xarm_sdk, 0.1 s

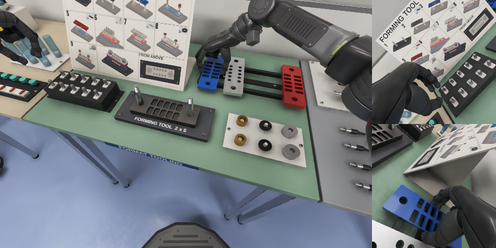R 657 -90 24, 1 4 -100, 28 96 4, 57, tips 15 8 124, 24 81 125, 6 81 125, -10 40 66, -22 39 60. L 555 399 142, 6 -4 -100, -85 52 -7, 18, tips 15 -31 124, 24 -64 126, 6 -63 125, -10 -40 66, -21 -39 60. Camera 160 1 396, 58 0 -82, 0 -100 0
right.set_servo_cartesian([657.0, -90.4, 24.3, 177.5, -0.1, 163.6])
right.set_gripper_position(507)
right.move_thumb(15.2, 8.5, 124.5)
right.move_index(23.8, 80.6, 125.4)
right.move_middle(6.1, 80.7, 125.4)
right.move_ring(-9.6, 39.8, 66.0)
right.move_little(-21.5, 38.9, 59.6)
left.set_servo_cartesian([554.6, 399.0, 142.2, -175.8, 0.0, -121.6])
left.set_gripper_position(157)
left.move_thumb(15.2, -30.6, 124.4)
left.move_index(23.7, -63.8, 125.8)
left.move_middle(6.3, -62.9, 125.2)
left.move_ring(-10.1, -40.1, 66.3)
left.move_little(-21.1, -39.0, 59.9)

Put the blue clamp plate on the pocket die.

right.set_servo_cartesian([656.8, -90.2, 24.4, 177.5, -0.1, 163.6])
right.set_gripper_position(351)
right.move_thumb(17.2, 39.3, 119.5)
right.move_index(22.7, 68.6, 123.9)
right.move_middle(6.1, 69.3, 122.3)
right.move_ring(-9.6, 40.3, 63.6)
right.move_little(-21.0, 39.4, 57.1)
left.set_servo_cartesian([554.6, 398.7, 142.3, -175.8, 0.0, -121.6])
left.set_gripper_position(160)
left.move_thumb(15.3, -30.2, 124.4)
left.move_index(23.7, -63.7, 125.8)
left.move_middle(6.3, -63.1, 125.3)
left.move_ring(-10.2, -40.1, 66.5)
left.move_little(-20.7, -39.0, 59.9)
